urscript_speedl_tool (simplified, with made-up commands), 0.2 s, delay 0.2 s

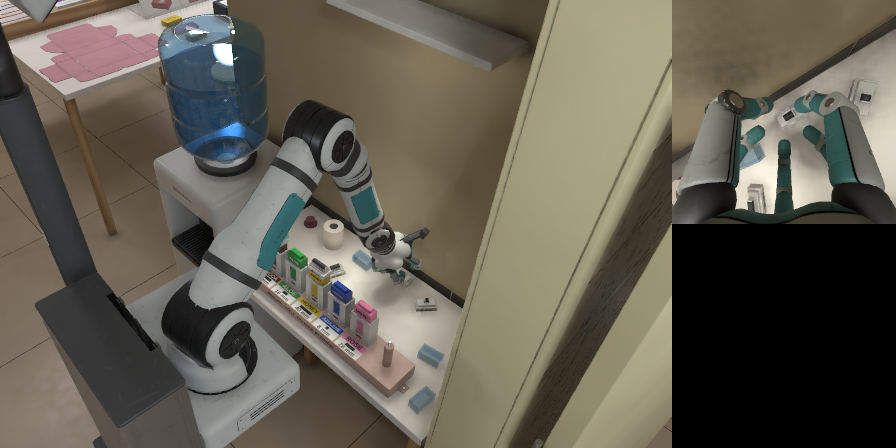R 204 1109 1054, 39 84 37, -55 54 -64, 52, tips 0 -34 147, 32 -11 147, 20 28 147, -20 28 147, -32 -10 147. Base. Camera 1185, 2 68 74, 100 -3 0

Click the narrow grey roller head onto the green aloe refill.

speedl(in_tool([0.000, 0.000, 0.000, 0.00, 0.00, 0.00]), a=5)
rq_move(170)
set_thumb([0.000, 0.000, 0.000])
set_index([0.000, 0.000, 0.000])
set_middle([0.000, 0.000, 0.000])
set_ring([0.000, 0.000, 0.000])
set_little([0.000, 0.000, 0.000])
set_base([0.000, 0.000, 0.00])
